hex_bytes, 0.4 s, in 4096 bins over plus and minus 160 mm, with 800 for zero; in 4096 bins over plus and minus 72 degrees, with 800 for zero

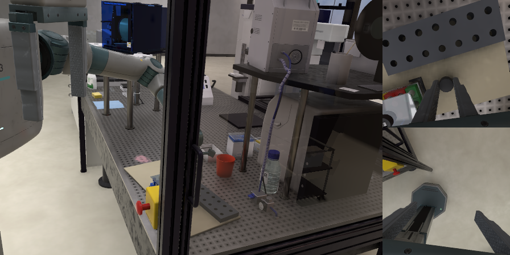R -198 150 505, 0 100 0, -14 0 -99, 128. L 33 696 1103, 1 100 0, 44 0 -90, 31. Base. Camera 1597, 2 34 94, 100 -7 0

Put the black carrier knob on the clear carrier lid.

8097FC8028008008000007EA7B254E8027FE773FFF800800800
